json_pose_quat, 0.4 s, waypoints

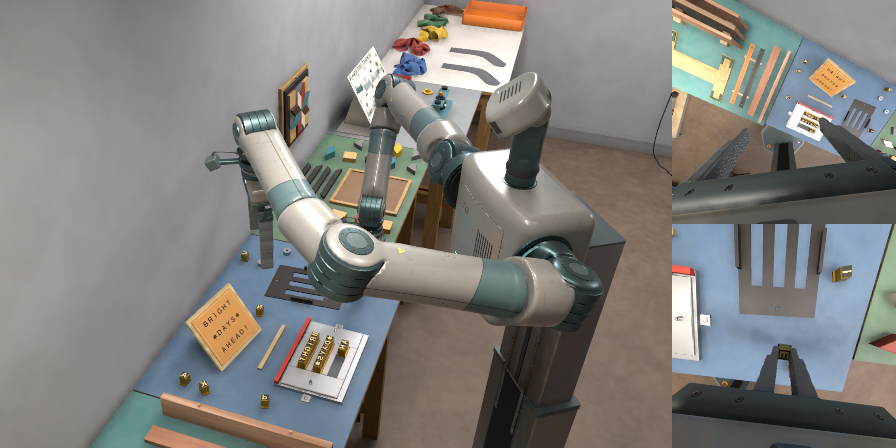R 187 -491 66, -1 0 -100, -56 -83 0, 19. L 569 -103 544, 0 0 -100, 0 -100 0, 128. Base. Camera 729 989 1359, -23 -79 -57, -96 26 3
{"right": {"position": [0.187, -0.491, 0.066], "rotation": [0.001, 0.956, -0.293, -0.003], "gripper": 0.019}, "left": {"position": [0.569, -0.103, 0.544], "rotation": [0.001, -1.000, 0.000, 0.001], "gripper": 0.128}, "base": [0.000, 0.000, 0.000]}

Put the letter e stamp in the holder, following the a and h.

{"right": {"position": [0.239, -0.421, 0.087], "rotation": [0.000, 0.871, -0.492, -0.002], "gripper": 0.000}, "left": {"rotation": [0.001, -1.000, 0.000, 0.000]}}
